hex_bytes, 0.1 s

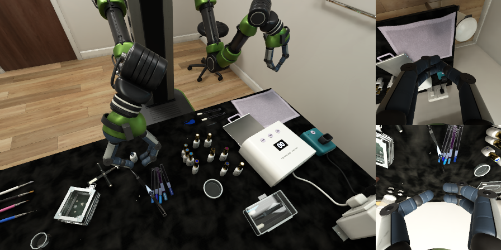R -105 415 208, 16 92 -36, 89 2 46, 16, tips 0 -17 129, 12 16 131, -12 16 131. L 396 418 676, 28 92 -27, 95 -23 20, 0, tips 0 4 145, 12 -5 146, -12 -5 146. Camera 599, 3 77 63, 100 -4 0

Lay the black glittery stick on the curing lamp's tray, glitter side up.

82D80386A800800800DDE8008008008008008008008008008247E686A800800800FFF800800800800800800800800800
